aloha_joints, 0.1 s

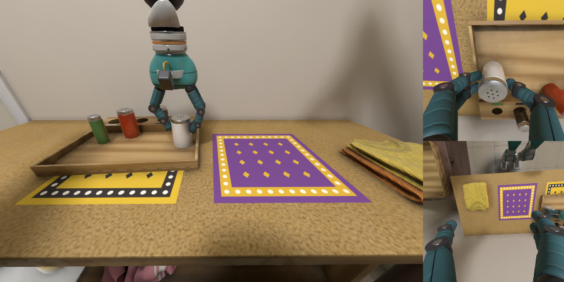R joints 119 80 -67 96 -62 115 140, 411 -284 1225, 0 0 -100, 0 100 0, 126, tips 0 -75 146, 12 74 147, -12 74 147. L joints 99 44 -82 93 85 -79 -19, 515 73 915, 13 1 -99, 0 100 1, 41, tips 0 30 146, 12 -28 147, -12 -29 147. Torso joints 466. Base. Head 0 29. Camera 198 0 1042, 88 0 -48, 0 -100 0
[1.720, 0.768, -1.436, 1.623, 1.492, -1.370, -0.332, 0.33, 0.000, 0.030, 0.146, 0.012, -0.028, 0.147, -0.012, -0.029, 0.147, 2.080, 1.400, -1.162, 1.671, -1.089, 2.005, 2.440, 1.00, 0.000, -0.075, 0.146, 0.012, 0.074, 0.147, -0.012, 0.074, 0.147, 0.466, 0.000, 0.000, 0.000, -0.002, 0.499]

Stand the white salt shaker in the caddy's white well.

[1.750, 0.783, -1.411, 1.631, 1.522, -1.406, -0.338, 0.19, 0.000, 0.002, 0.135, 0.012, -0.008, 0.140, -0.012, -0.008, 0.140, 2.080, 1.401, -1.162, 1.672, -1.089, 2.005, 2.441, 1.00, 0.000, -0.075, 0.146, 0.012, 0.074, 0.147, -0.012, 0.074, 0.147, 0.466, 0.000, 0.000, 0.000, -0.002, 0.497]
